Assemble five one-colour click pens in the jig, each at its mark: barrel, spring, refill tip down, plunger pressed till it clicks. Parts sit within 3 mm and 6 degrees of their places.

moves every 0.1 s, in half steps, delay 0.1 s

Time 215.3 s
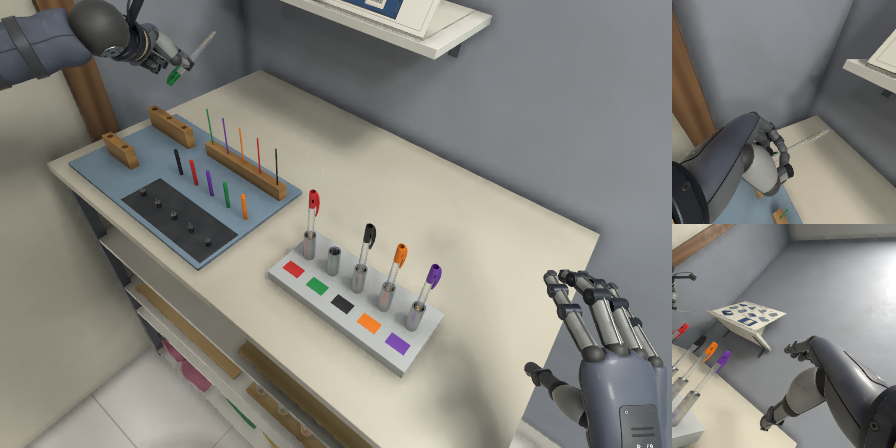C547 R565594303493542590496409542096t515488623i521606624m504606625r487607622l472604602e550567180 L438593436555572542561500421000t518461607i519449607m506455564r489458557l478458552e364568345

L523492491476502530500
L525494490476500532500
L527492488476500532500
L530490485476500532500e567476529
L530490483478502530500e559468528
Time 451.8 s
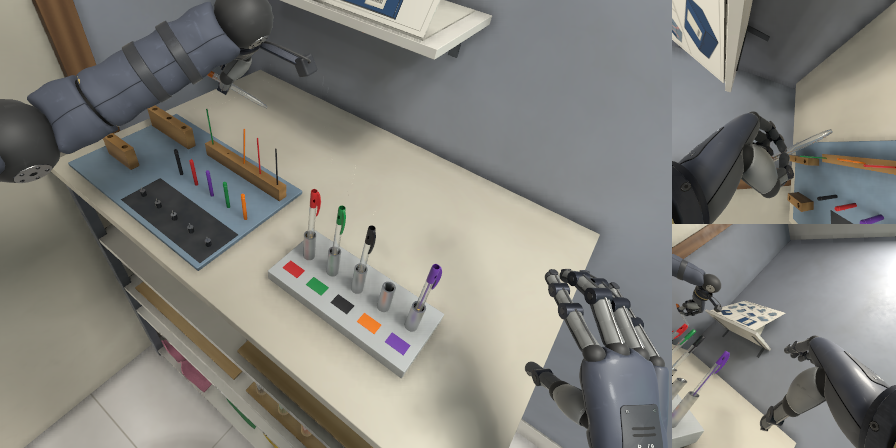C547 R565593303494542590497409542096t515488623i521606624m504606625r487607622l472604602e550567180 L458591415454588514493512401000t518463606i519447607m507455564r490458557l478459552e412576346

L505496493501504504500
L507496493501506504500
L507496495
L505496495501504504500
L505496493501504504500
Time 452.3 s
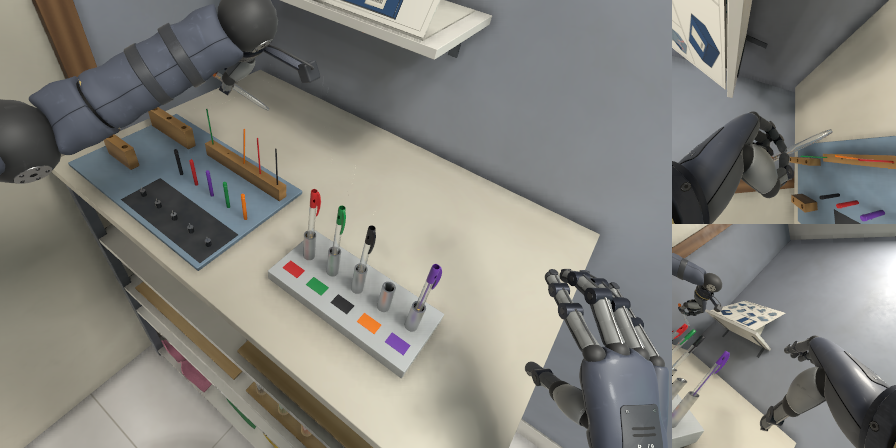C547 R565593303494542590497409542096t515488623i521606624m504606625r487607622l472604602e550567180 L460590413451586516488512401000t518463606i519447607m507455564r490458557l478459552e413576346

L505496493501504504500
L503498495
L502498498500502500500
hold
hold
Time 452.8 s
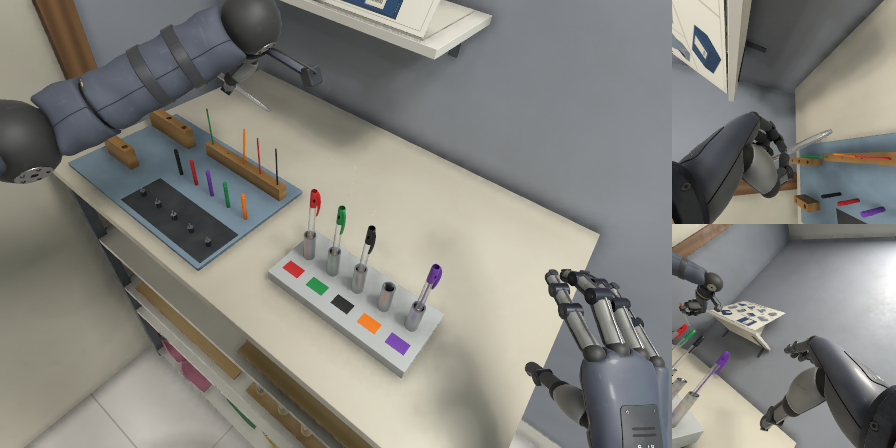C547 R565593303494542590497409542096t515488623i521606624m504606625r487607622l472604602e550567180 L461589412450585518485512402000t518463606i519447607m507455564r490458557l478459552e413576346

L502498498502502502500
L507496493502504502500
L508496489500506502500
L508496489501506504500
L508496489501506504500
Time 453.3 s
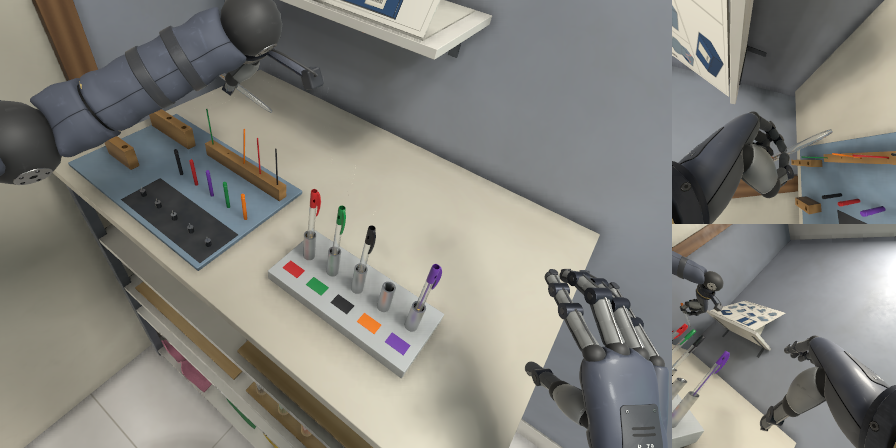C547 R565593303494542590497409542096t515488623i521606624m504606625r487607622l472604602e550567180 L462588411450584520482513402000t518463606i519447607m507455564r490458557l478459552e413576345

L509494491501506504500
L509496491500508502500
L508494489500508502500
L508496489501506504500
L509494491501506504500
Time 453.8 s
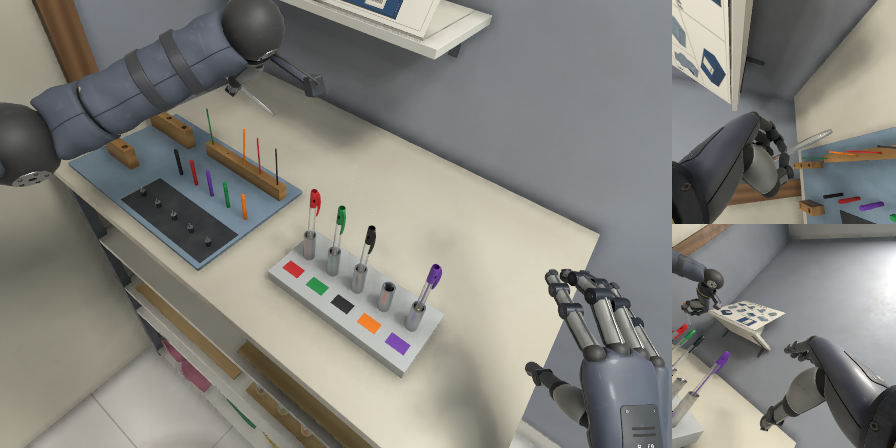C547 R565593303494542590497409542096t515488623i521606624m504606625r487607622l472604602e550567180 L464587408449582524476513404000t518463606i519447607m507455564r490458557l478459552e413577345

L509494491500506502500
L508494489500506502500
L508496489501506504500
L508496489501506504500
L509494491500506502500
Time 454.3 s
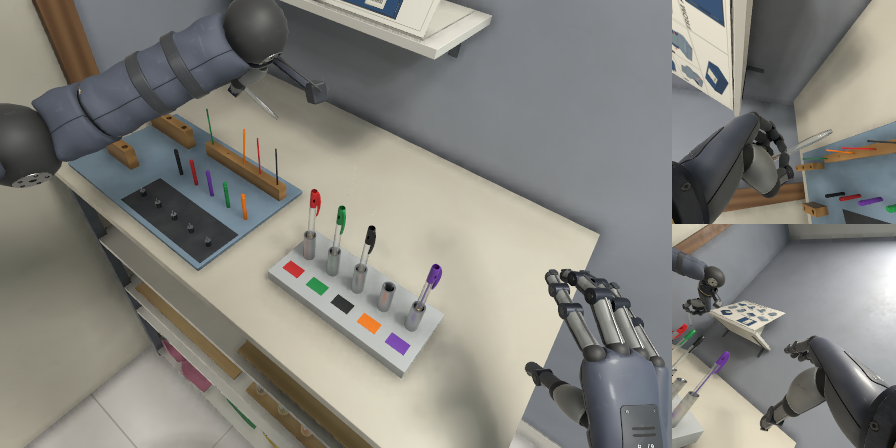C547 R565593303494542590497409542096t515488623i521606624m504606625r487607622l472604602e550567180 L467586406447580527470512405000t518463606i519447607m507455564r490458557l478459552e413577345

L511494490500508502500
L509496491501508504500
L508496489501506504500
L508494489500506502500
L508494489502506502500
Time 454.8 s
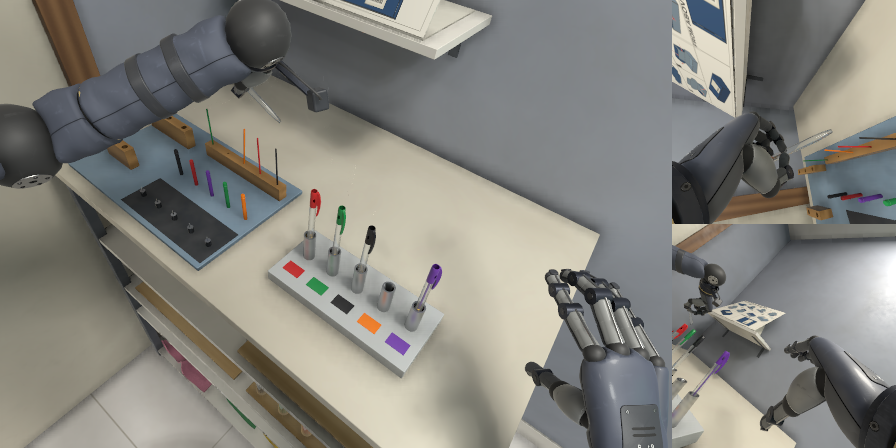C547 R565593303494542590497409542096t515488623i521606624m504606625r487607622l472604602e550567180 L469585403447579531464512408000t518463606i519447607m507455564r490458557l478459552e414577345

L509496491500506502500
L507496491500506502500
L505496495500504502500
hold
L500500500
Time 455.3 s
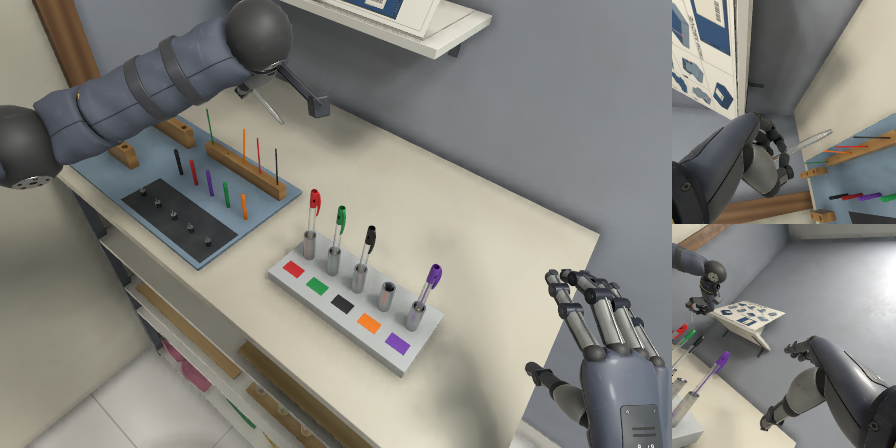C547 R565593303494542590497409542096t515488623i521606624m504606625r487607622l472604602e550567180 L471583401447577535459512410000t518463606i519447607m507455564r490458557l478459552e414577345

hold
L500500498
L505496491500504500500
L514490484498510500500
L526484470496520503500e503494504
L534476459496526503500
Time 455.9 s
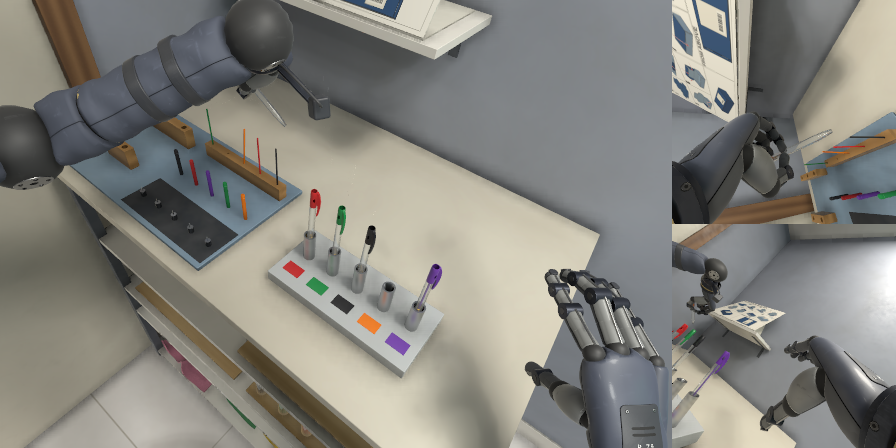C547 R565593303494542590497409542096t515488623i521606624m504606625r487607622l472604602e550567180 L473582398449578536454511412000t518463606i519447607m507455564r490458557l478459552e414577344

L541472449495532505500
L546468445493536505500
L550468442493538505500
L550470442494536503500
L553474438494536503500
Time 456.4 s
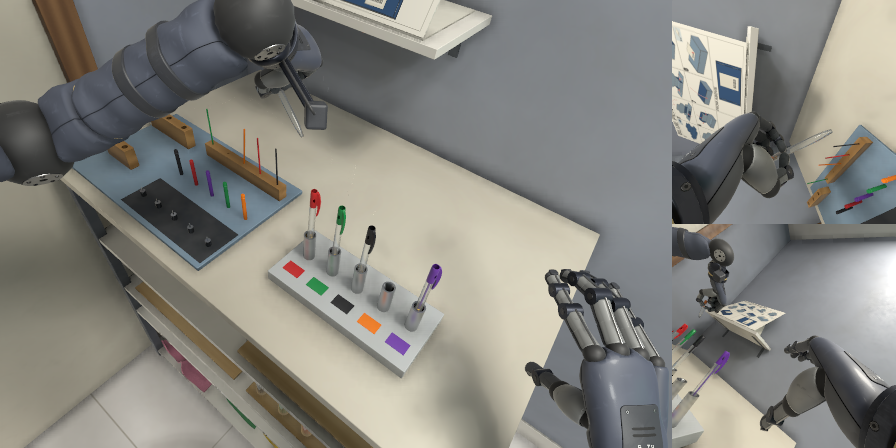C547 R565593303494542590497409542096t515488623i521606624m504606625r487607622l472604602e550567180 L485574385459578547428504430000t518463606i519447607m507455564r490458557l478459552e418576345

L553476438495536505500
L544484445505534503500
L534492455514532500500
L528498459520530499500
L527500462522530501500
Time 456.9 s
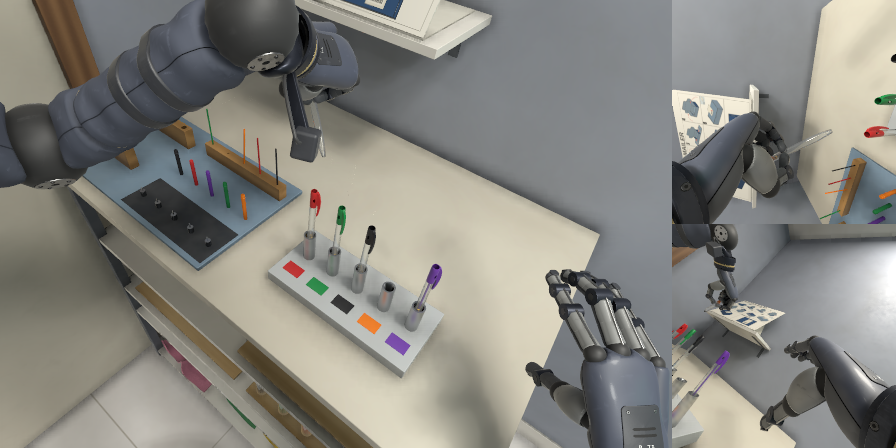C547 R565593303494542590497409542096t515488623i521606624m504606625r487607622l472604602e550567180 L498570370474574562410505456000t518463606i519447607m507455564r490458557l478459552e423575343

L529502461522530501500e484502504
L531502461522530499500
L530502459522530499500
L530506457522530501500
L530506459524528498500
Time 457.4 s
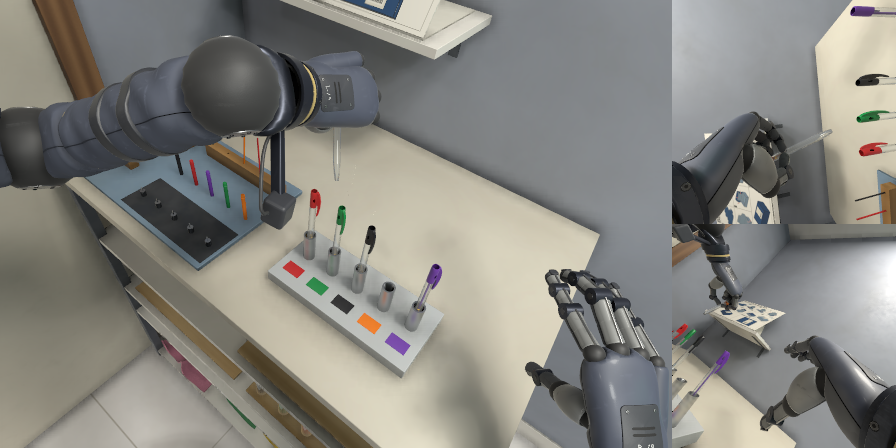C547 R565593303494542590497409542096t515488623i521606624m504606625r487607622l472604602e550567180 L508570359496557582401511487000t518463606i519447607m507455564r490458557l478459552e419577343

L530504459522528499500
L532504459522530499500
L533506461522530501500
L531506461522530501500
L531504461524530498500
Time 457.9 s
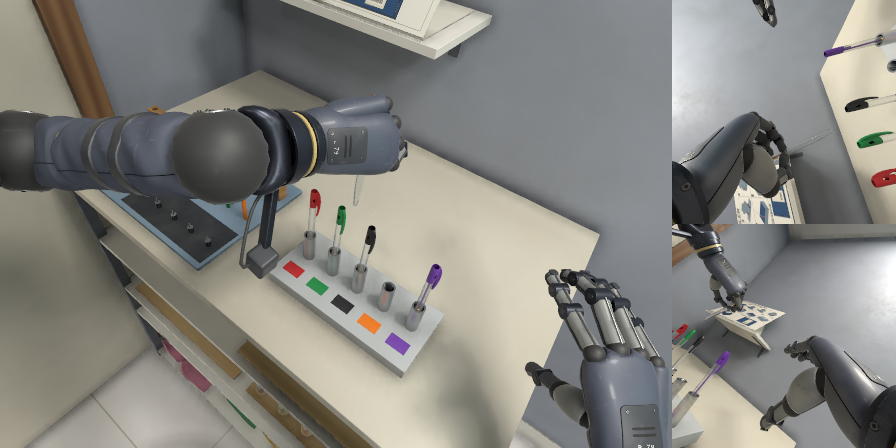C547 R565593303494542590497409542096t515488623i521606624m504606625r487607622l472604602e550567180 L516570350517540590402511514000t518463606i519447607m507455564r490458557l478459552e417578343

L531504461524530498500
L531506463522530501500
L531506463522530501500e496486513
L529508465522530499500
L524510470522530499500
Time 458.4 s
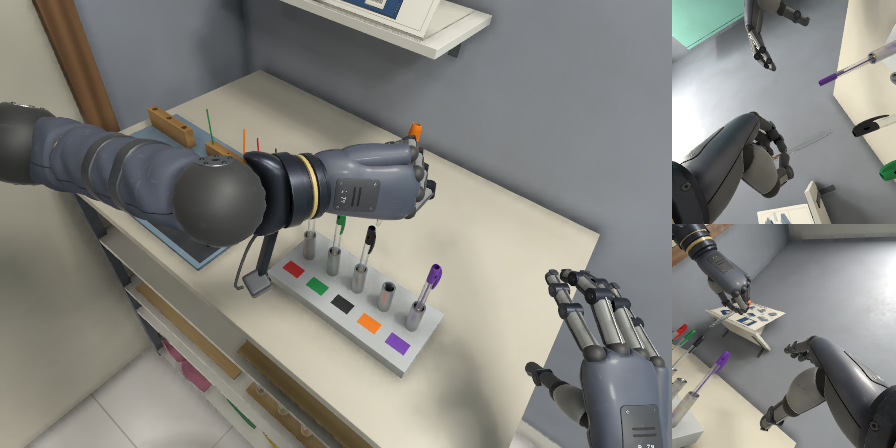C547 R565593303494542590497409542096t515488623i521606624m504606625r487607622l472604602e550567180 L526571339542520588409505542000t518463606i519447607m507455564r490458557l478459552e416576345

L519522475520530497500
L513552482514526488500
L508582487509524478500
L501592494505522479500
L497584496505520481500
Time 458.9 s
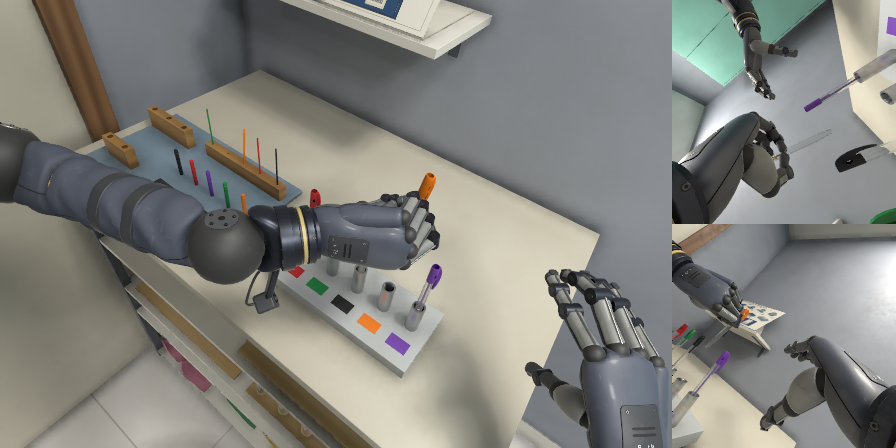C547 R565593303494542590497409542096t515488623i521606624m504606625r487607622l472604602e550567180 L531583333563503577423507563000t518463606i519447607m507455564r490458557l478459552e409581342

L497564496504516485500e464566422
L497546496503510492500e478552431
L498524500503504495500
L500508500502502498500
hold
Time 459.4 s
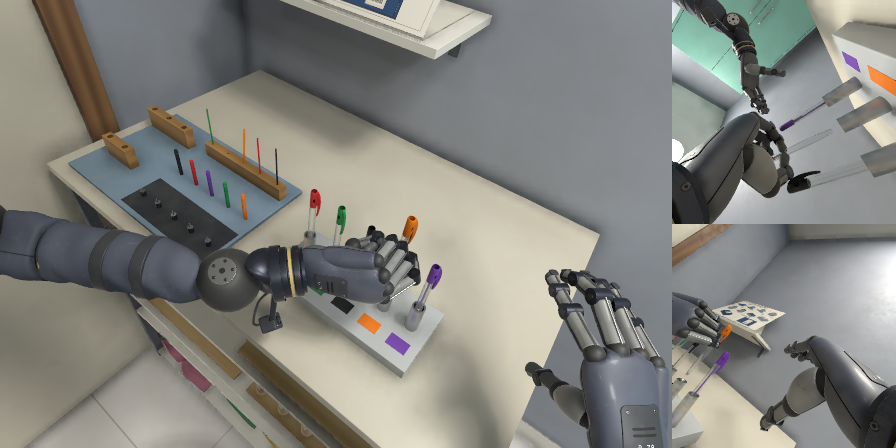C547 R565593303494542590497409542096t515488623i521606624m504606625r487607622l472604602e550567180 L530596333571494571430512571000t518463606i519447607m507455564r490458557l478459552e400595326

L500498502
hold
L498508500
L498518502
L500532502498500500500
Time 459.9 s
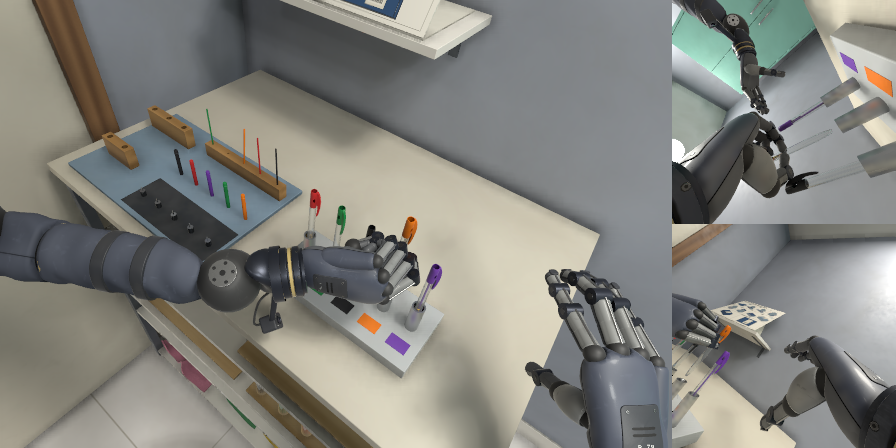C547 R565593303494542590497409542096t515488623i521606624m504606625r487607622l472604602e550567180 L530597333571494570430512571000t518463606i519447607m507455564r490458557l478459552e400595326

L500542500
L500542498500500498500
L500532500
L498524500
L498520498502500498500
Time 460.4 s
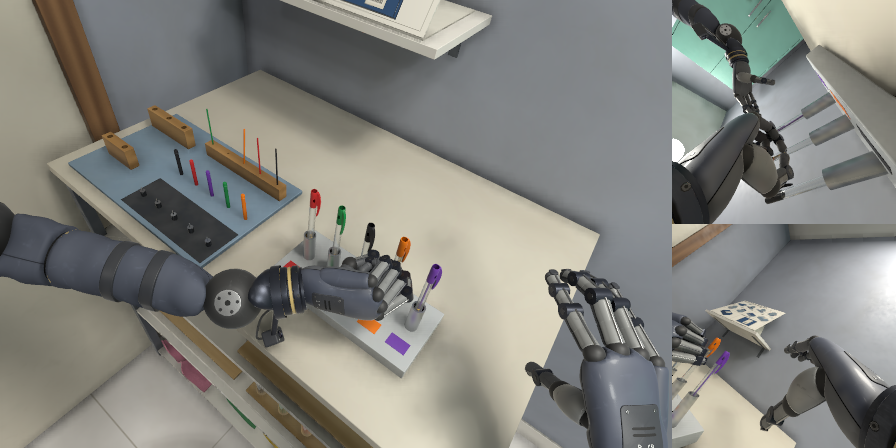C547 R565593303494542590497409542096t515488623i521606624m504606625r487607622l472604602e550567180 L530607333571494570431513571000t518463606i519447607m507455564r490458557l478459552e402595326

L498512498
hold
L500500500
hold
hold
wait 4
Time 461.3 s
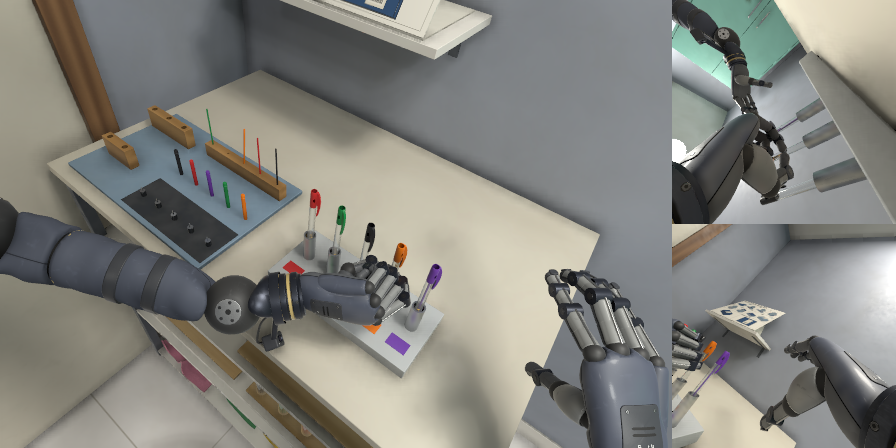C547 R565593303494542590497409542096t515488623i521606624m504606625r487607622l472604602e550567180 L530609333571493570431513571000t518463606i519447607m507455564r490458557l478459552e402594327

hold
hold
L500500498
hold
hold
hold
hold
L500502500
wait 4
Lt500498499i500502500m500501501r500500501l501501501
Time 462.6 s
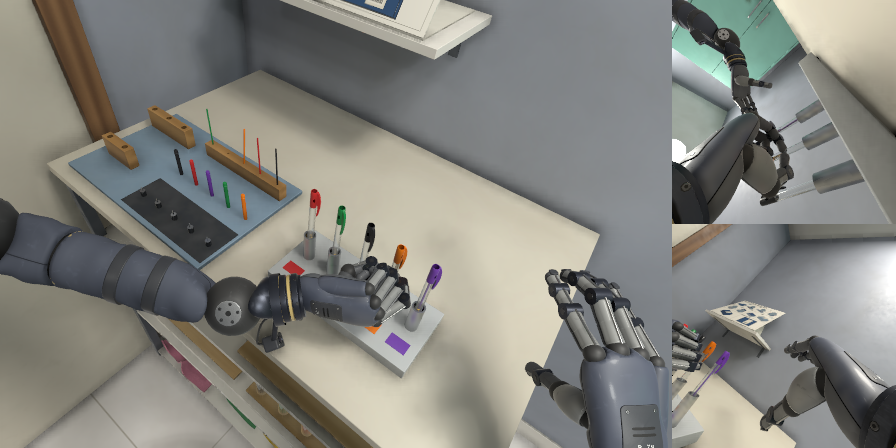C547 R565593303494542590497409542096t515488623i521606624m504606625r487607622l472604602e550567180 L530609333571493570431513571000t518463606i519447607m507455564r490458557l478459552e402594327

Li500501500m500501503r500500502l501501502
Lm500501503r500500503l501501503
Lt500499499m500500503r500501503
Lm500500503l500500502
Lr500501502
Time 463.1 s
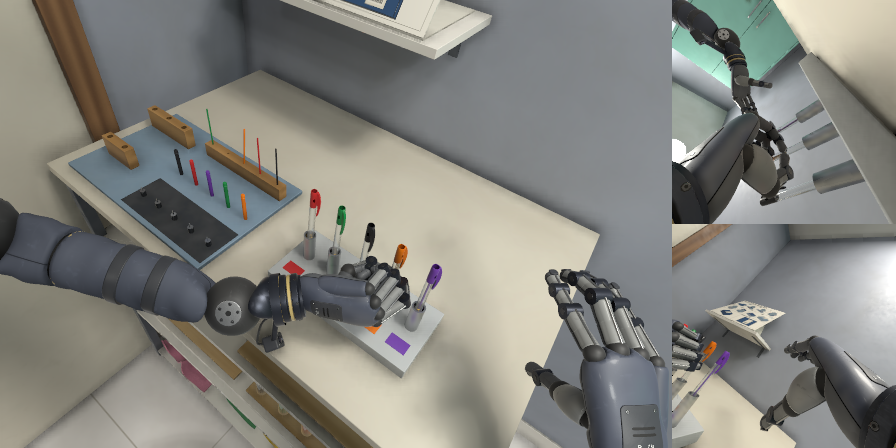C547 R565593303494542590497409542096t515488623i521606624m504606625r487607622l472604602e550567180 L530609333571493570431513571000t517464606i519447608m507456569r490459561l479460555e402594327

Lm500500502l500500502
Li500501500
Lt500501500i499498500m500500502r500500502
Lt500503500i499494500m500500502l500500501
Lt501505501i499491500m500500502r500500502l500501502
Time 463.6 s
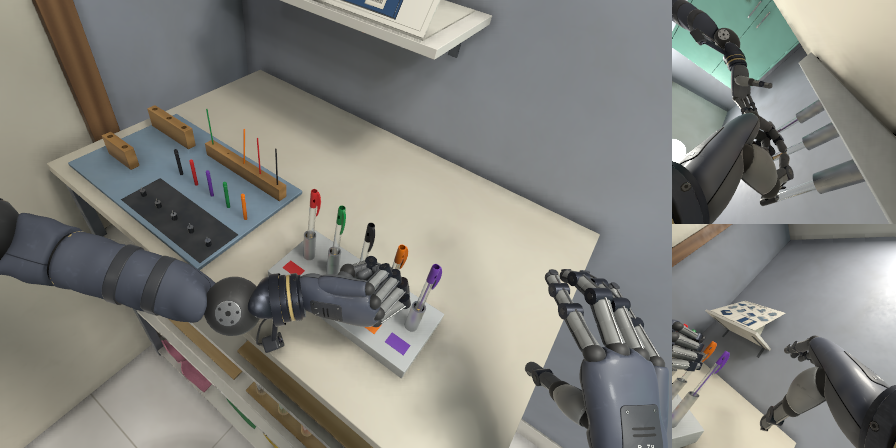C547 R565593303494542590497409542096t515488623i521606624m504606625r487607622l472604602e550567180 L530609333571493570431513571000t517464606i519445608m507456572r490460564l479460557e402594327

Lt500504500i499492500m500500502r500500502l500501502
hold
Lt500501500
Lm499500501
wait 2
L491500491
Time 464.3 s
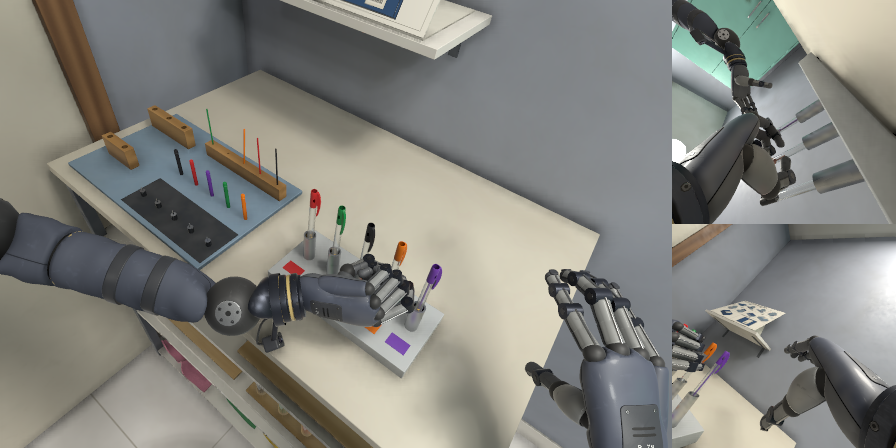C547 R565593303494542590497409542096t515488623i521606624m504606625r487607622l472604602e550567180 L530609333571493570431513571006t518468606i518437608m506457574r491460566l478461559e402594327

L481498483
L467494470
L462482463
L474452474
L490422489
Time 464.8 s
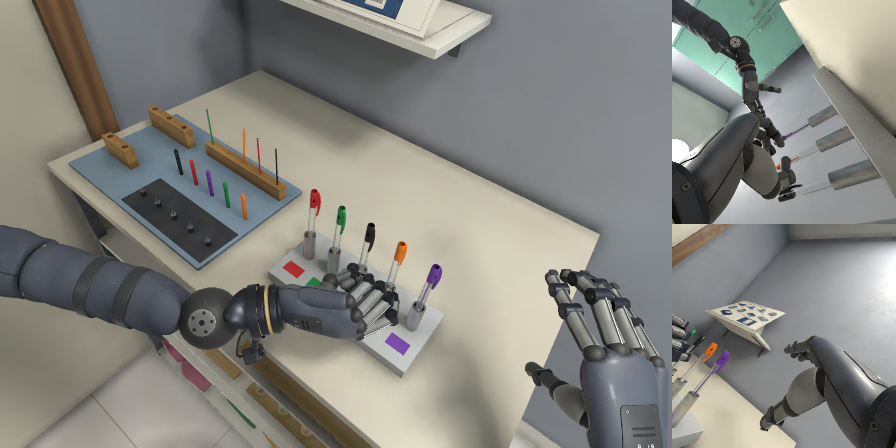C547 R565593303494542590497409542096t515488623i521606624m504606625r487607622l472604602e550567180 L523606326571493570431513571007t518468606i518437608m506457574r491460566l479461559e396597323

L498414500
L500424500
L502444502
L500466502
L500484500
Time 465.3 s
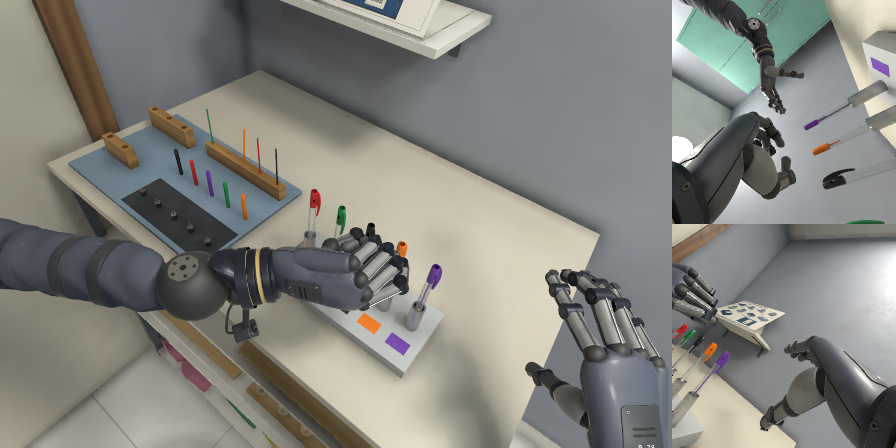C547 R565593303494542590497409542096t515488623i521606624m504606625r487607622l472604602e550567180 L523587326571493570431513571007t518468606i518437608m506457574r491460566l479461559e394596325

hold
hold
hold
L495502505499496504500t500501500
L492504511497492508500
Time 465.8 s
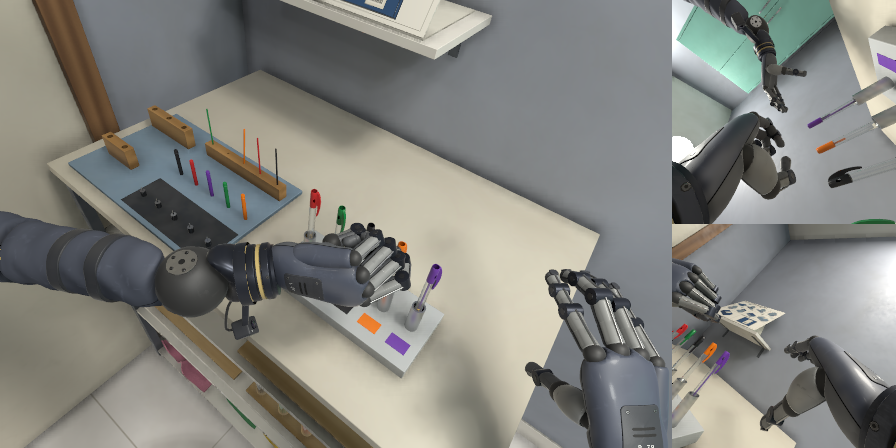C547 R565593303494542590497409542096t515488623i521606624m504606625r487607622l472604602e550567180 L523587326570493571430513571007t518468606i518437608m506457574r491460566l479461559e394595325

L487506518498488512500
L481510523496484517500
L480512527495482521500
L479512525495482521500
L485510518496486517500
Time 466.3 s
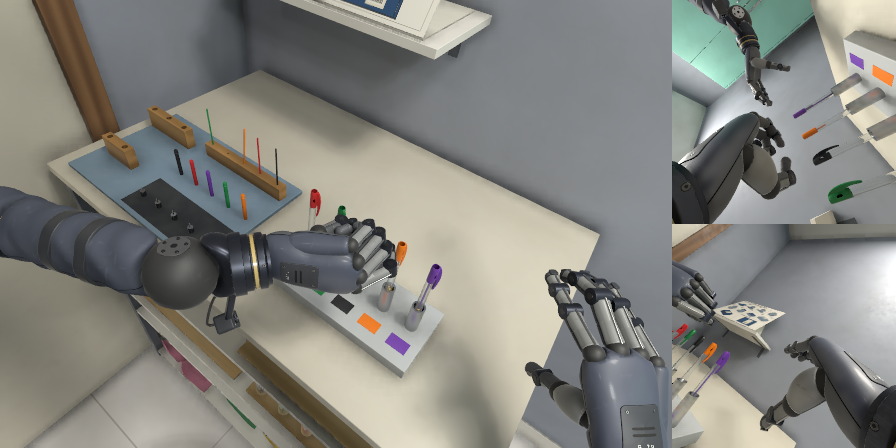C547 R565593303494542590497409542096t515488623i521606624m504606625r487607622l472604602e550567180 L518589332561505579420504560007t518469606i518437608m506457574r491460566l479461559e394591332

L490506512497492510500
L495502507499496506500
hold
hold
hold
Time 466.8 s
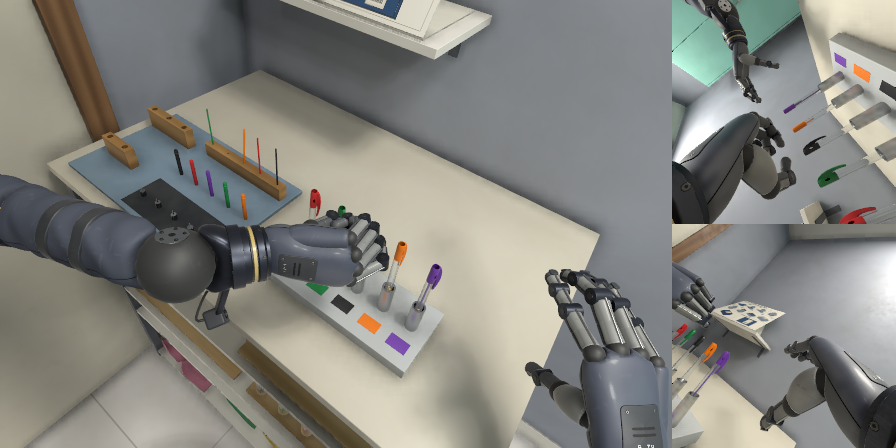C547 R565593303494542590497409542096t515488623i521606624m504606625r487607622l472604602e550567180 L516591334555511583417499556007t518469606i518437608m506457574r491460566l479461559e395589335

L500512500
L500526498
L500546498500500498500e493514481
L500560500
L500568500
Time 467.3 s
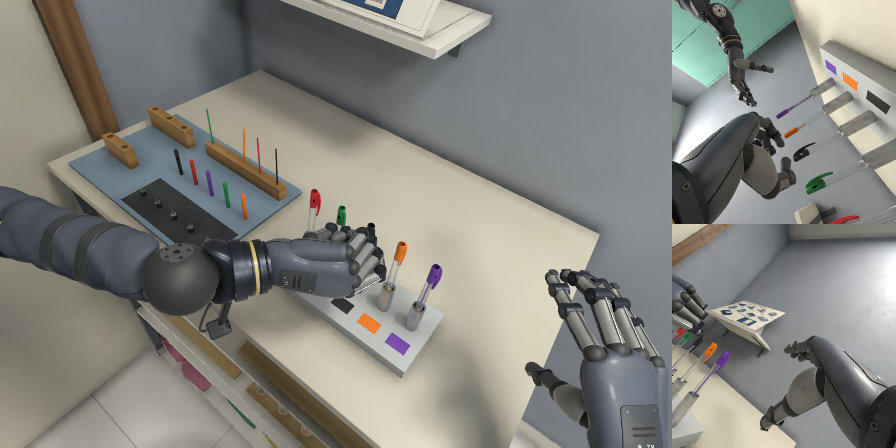C547 R565593303494542590497409542096t515488623i521606624m504606625r487607622l472604602e550567180 L516598334555510583417500556007t518469606i518437608m506457574r491460566l479461559e394590333

L500568498
L500554498
L500534500
L502516500
hold
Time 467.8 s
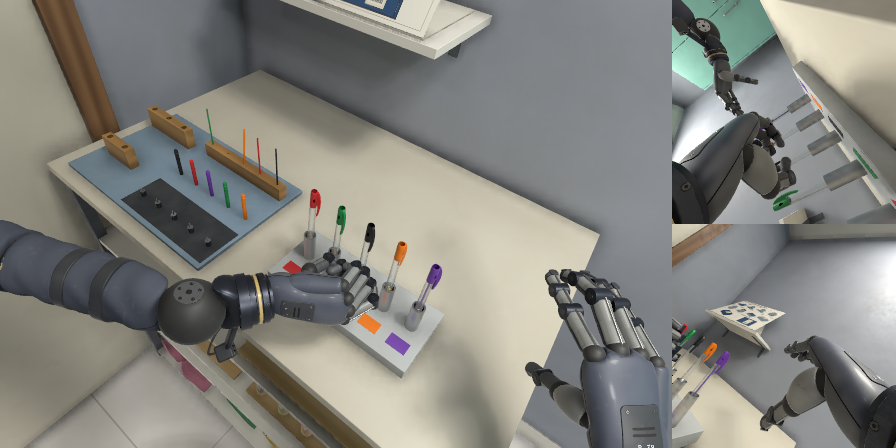C547 R565593303494542590497409542096t515488623i521606624m504606625r487607622l472604602e550567180 L517611334556510583417500556007t518469606i518437608m506457574r491460566l479461559e392596325

hold
hold
L503500508
L507500517
L512500527
L517500532
